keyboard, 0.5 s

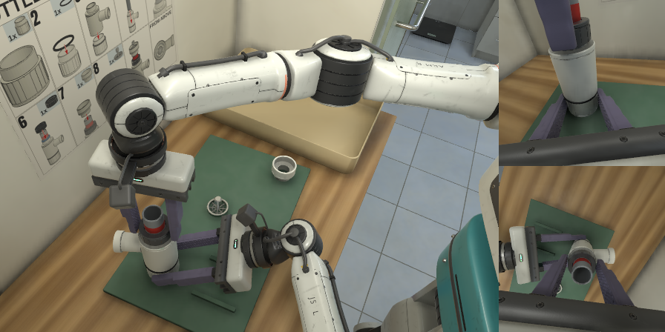R -113 561 348, 0 100 0, -98 0 18, 56. L -109 681 348, -91 42 4, 5 0 100, 57. Base. Camera 711, 5 75 66, 100 -7 0

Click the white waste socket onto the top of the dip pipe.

R> q6 z7 L> d3 r1 s1 z21
